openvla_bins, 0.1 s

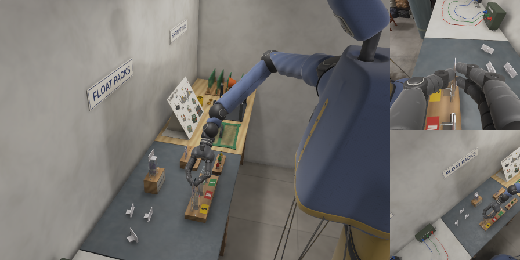R -2 233 1469, -29 88 -37, -95 -21 25, 0, tips 0 -10 176, 15 9 178, -15 9 178. Base. Camera 1103, 3 -87 -50

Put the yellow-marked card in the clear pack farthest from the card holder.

128 134 130 131 127 126 0 128 128 128 128 128 128 128 128 128 128 128 128
